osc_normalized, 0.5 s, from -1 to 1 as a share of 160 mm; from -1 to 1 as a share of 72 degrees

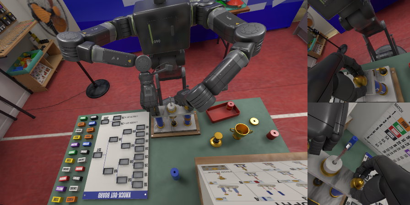R 447 -69 1066, -1 0 -100, 100 3 -1, 22, tips 16 28 124, 24 65 125, 6 65 125, -10 40 64, -21 39 58. L 447 81 1066, 0 1 -100, 93 37 1, 22, tips 14 -28 124, 24 -65 125, 6 -65 125, -10 -40 64, -21 -39 58. Base. Camera 828 28 1641, -59 -15 -80, -1 98 -18

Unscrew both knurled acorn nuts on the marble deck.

[-0.007, -0.003, 0.005, 0.005, -0.003, 0.593, 0.88, 0.001, 0.009, -0.005, -0.001, -0.010, 0.000, 0.000, -0.008, -0.001, 0.000, 0.002, -0.022, 0.003, 0.000, -0.019, -0.006, -0.001, 0.005, -0.007, -0.004, 0.591, 0.88, 0.000, 0.000, 0.000, 0.000, 0.000, 0.000, -0.001, 0.008, -0.007, 0.001, 0.001, -0.027, -0.001, 0.000, -0.018, 0.000, 0.000, 0.000]
